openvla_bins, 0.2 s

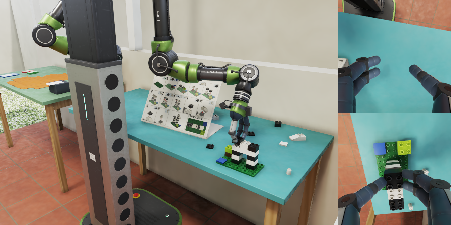R 267 95 1050, 6 92 38, 65 -33 68, 25, tips 0 -22 144, 12 20 146, -12 20 146. L -335 -114 1546, 2 94 35, -78 -20 59, 50, tips 0 34 145, 12 -33 146, -12 -33 146. Base. Camera 581, -2 -94 -35

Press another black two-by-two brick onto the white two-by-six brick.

128 130 128 128 128 128 20 128 128 128 128 128 128 128 128 128 128 128 128 128 128 128 100 128 128 128 128 128 128 128 128 128 128 128 128
